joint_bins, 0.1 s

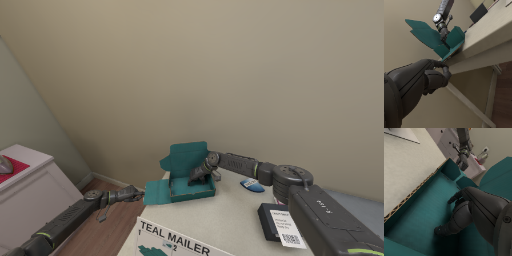R joints 66 27 -92 65 113 -48 -69, 543 -69 814, 0 1 -100, 2 100 1, 43, tips 13 1 104, 13 77 106, 5 36 62, -8 34 55, -18 33 50. L joints 33 41 -54 53 139 -56 -109, 521 234 766, 18 -45 -88, -32 82 -48, 0, tips 27 -66 79, 24 -92 103, 4 -34 54, -9 -31 49, -19 -32 46. Torso joints 760. Base. Camera 139 -7 1450, 83 -8 -55, -10 -100 0

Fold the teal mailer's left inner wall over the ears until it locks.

128 128 128 128 128 128 128 90 128 128 128 128 129 127 128 128 128 128 128 128 128 128 128 131 127 129 130 128 123 130 0 128 128 128 128 128 128 128 128 128 128 128 128 128 128 128 128 128 128 128
